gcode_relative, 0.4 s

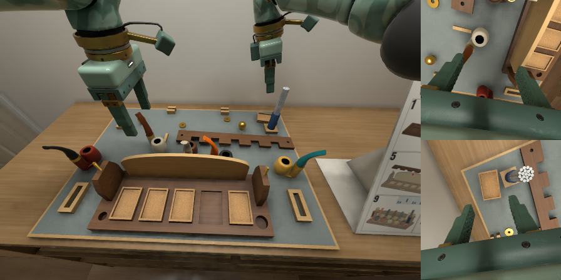R 681 -156 151, -5 -26 -96, -99 14 1, 53. L 497 165 165, 0 0 -100, -100 0 0, 78. Base. Camera 243 3 370, 68 2 -73, 3 -100 0

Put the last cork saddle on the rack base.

T1 G91 G1 X0.9 Y-1.2 Z-76.4 A-5.4 B0.8 C-2.6 S52.6
